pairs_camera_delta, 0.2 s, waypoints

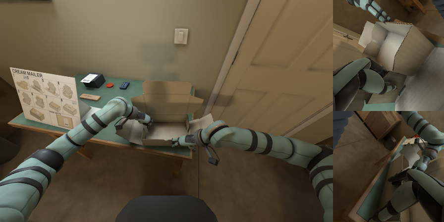R 79 169 515, 2 59 81, -97 -20 17, 81, tips 13 -11 103, 18 88 105, 4 90 105. L -108 75 623, 1 45 89, -100 -4 3, 0, tips 13 -35 105, 18 -47 105, 4 -44 105. Base. Head 0 40. Camera 554, 0 -67 -74

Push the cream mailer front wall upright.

R: position x=+1 y=-7 z=+4 rotation rx=+0.1 ry=+0.1 rz=+0.1 grip=-1 thumb thumb_x=+1 thumb_y=+0 thumb_z=+0 index index_x=+0 index_y=+1 index_z=+0 middle middle_x=-1 middle_y=+0 middle_z=+0 | L: position x=+0 y=+3 z=+3 rotation rx=-0.3 ry=+0.0 rz=+0.2 thumb thumb_x=+2 thumb_y=-13 thumb_z=-5 index index_x=-2 index_y=+9 index_z=-3 middle middle_x=+0 middle_y=+4 middle_z=-2 | base forward=+0 left=+0 turn_left=+0.0
